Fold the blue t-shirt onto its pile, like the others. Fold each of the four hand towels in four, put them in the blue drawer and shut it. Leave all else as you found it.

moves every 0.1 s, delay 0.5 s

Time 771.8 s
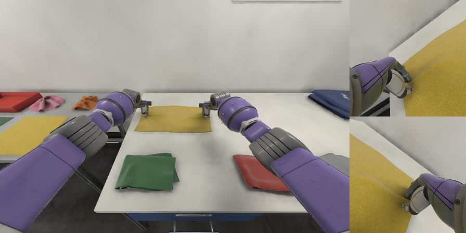C540 R549619391500600503501497600013t516536622i521563624m504566624r487564622e565565292 L455619394500600502499502400011t516463621i521439624m504435624r488437622e442558297 E500540

Rt500508498i500494499m501496500r500498500 Lt501491497i500507498m500504499r500503500
Rt500509497i500493498m501495499r500497500
Rt500510497i500492498r500497500
Rt500510496m500495498r500497500 Lt501490497i500508498m500504500r500502500
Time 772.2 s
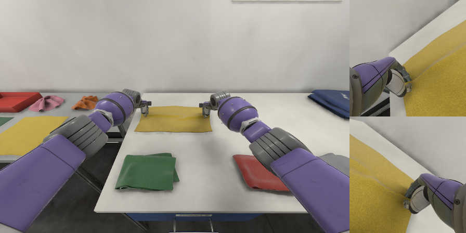C540 R549619391500600503501497600004t517541621i521559623m504562624r487561622e565565292 L455619394500600501499501400004t516459621i520442624m504439624r488440622e442558297 E500540

Rt500511496i499492497 Lm500504499
Ri499491497m500495499r500498500 Lt501489496
Lt501488496i499509497m500505499r500502500
hold
Rt501512495m500495498r500498499
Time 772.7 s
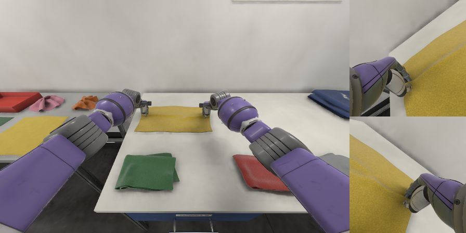C540 R549619391500600503501497600003t517541622i521558625m504559624r487557622e565565292 L455619394500600502499502400003t516459622i521442624m504441624r488443622e442558297 E500540

Lt501487495i500510497m501505498r500502499
hold
Li500511496m500506498
Ri500491497
hold
R500501500 Lt501486495r500501500
R500496500 L500496499
R500490501t500513495 L500490498501500500500
R500486502 L499486497i499511496r500501500
R500484502r500499500 L499485496i499512496
R501485502501499500500i499490496 L500486497500499500500t501486494m501506497
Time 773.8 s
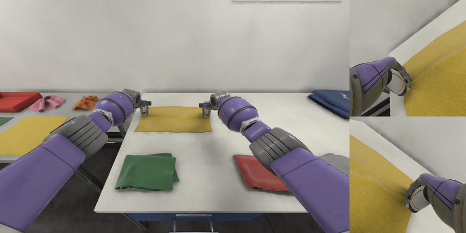C540 R549619391500600503501497600002t517541622i521558625m504558624r487555622e565565292 L455619394500600502499502400002t516459622i521442625m504443625r488446621e442558297 E500540

R501485502m500495498 L500486497r500501500e487495498
R501486501 L500486497501499500500t501485494e486495498
R500484500 L499485496
R500483496501499500500e512496498 L499483493501500500500
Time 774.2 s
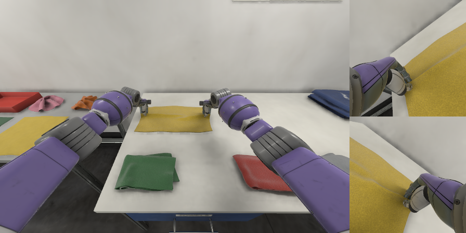C541 R549615391500600502501498600002t517541622i522558625m504558624r487555621e566563293 L455614393500600503499503400002t516459623i521442625m503443625r488447622e436558295 E500540

R500481492502499500500 L499480491502500500500
R501480490503500500500 L500480490502500500500
R501479490 L500480490502500500500
R501480490502500500500 L500479490502500500500
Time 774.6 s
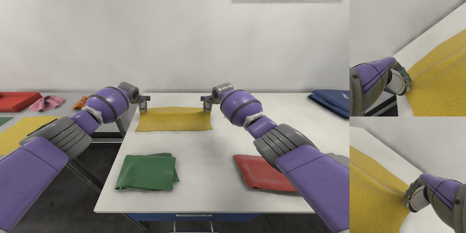C541 R549608391500600503500497600002t517541622i521558625m504558624r487554621e568562293 L455608392500600504500504400002t516459623i520442625m504443625r488447622e430557294 E500540

R500480490502500500500 L499480490502500500500
R500480490502500500500 L499480490502500500500
R500479490502500500500i499490497 L500480490502500500500
R501480490502500500500 L500479490502500500500
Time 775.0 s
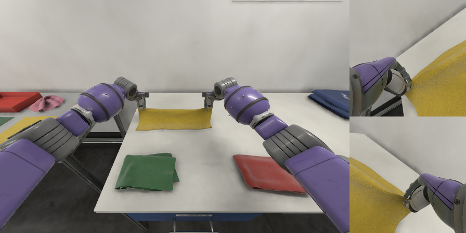C540 R549600388500600507500493600002t517541622i521558625m504558625r487554621e575562290 L454600388500600506500506400002t516459623i520442625m504443625r488448622e423556292 E500540

R501480490502500500500 L499479490502500500500
R501480490502500500500 L499480490502500500500
R501482490502500500500t501514495i499490496r500499500 L499482491502500500500
R501488494 L500488494
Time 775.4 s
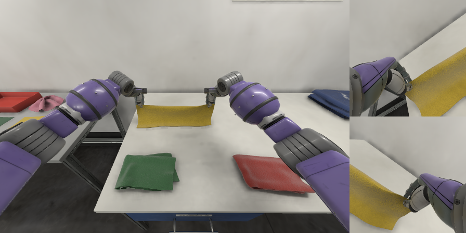C541 R549591384500599510500490599002t517541622i521558625m504558625r487554621e580562288 L454591384500600510500510401002t516459623i520442625m504443625r488447622e417555289 E500540

hold
Ri500489496m500494498
hold
hold
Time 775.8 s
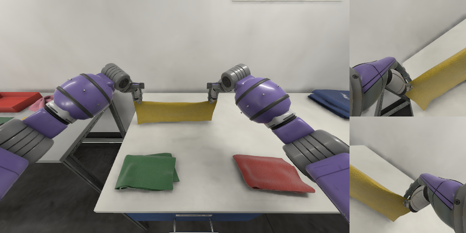C541 R549583380500599514500486599002t516541622i521558625m504558625r487554621e585561286 L454583380500599514500514401002t516459623i520442625m504443625r488448622e412553287 E500540

hold
hold
R500500500
hold
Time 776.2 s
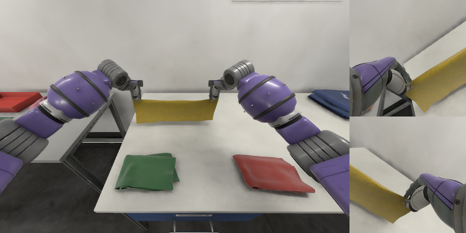C541 R549581379500599514500486599001t517542623i521558625m504558625r487553621e585561286 L454581379500599514501514401002t516459623i520442625m504443625r488448622e412553287 E500540

hold
hold
hold
hold
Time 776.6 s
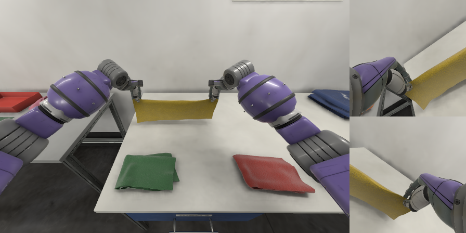C541 R549581379500599514500486599001t517542623i522558625m504557625r487553621e585561286 L454581379500599514500514401002t516459623i520442625m504443625r488448622e412553287 E500540

hold
hold
hold
hold
